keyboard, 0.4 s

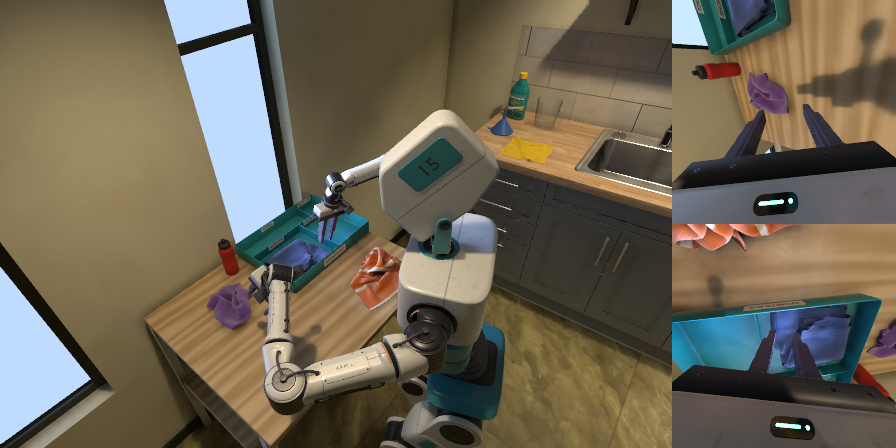R -114 1021 1218, -23 97 3, -79 -17 -59, 31. L -309 962 852, -42 82 40, 60 58 -55, 70. Base. Camera 1132, -4 62 79, 100 7 0

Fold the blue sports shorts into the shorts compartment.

R> d6 r1 w7 i2 q11 z4
